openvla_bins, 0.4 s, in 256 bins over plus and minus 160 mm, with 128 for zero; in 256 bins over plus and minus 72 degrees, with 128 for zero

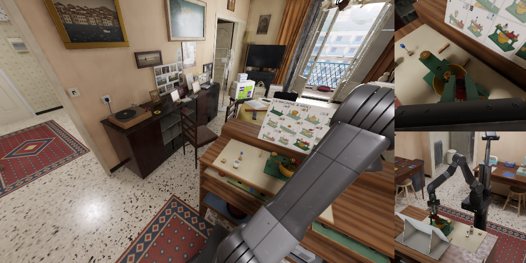R 568 143 703, -15 16 98, 98 -12 17, 17. Base. Camera 687, 0 -82 -57

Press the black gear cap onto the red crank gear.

128 134 132 128 128 128 21 128 128 128
